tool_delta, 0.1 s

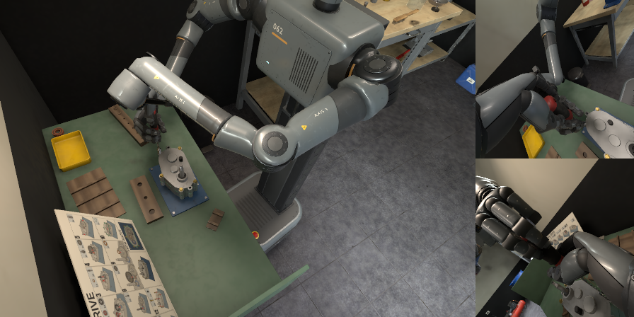R -177 723 590, 76 0 -65, -65 0 -76, 5, tips 17 36 124, 24 58 124, 6 57 124, -14 58 121. L -196 667 604, 1 100 0, 10 0 -99, 30, tips 17 -24 123, 26 -70 124, 6 -70 124, -13 -41 62. Base. Camera 1807, 8 82 57, 99 -10 0

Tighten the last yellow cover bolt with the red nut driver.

R501500501500500500499t500500500i500500500m500500500r500500500 L501501500500500454510t500505500i501496500m500496500r500500503
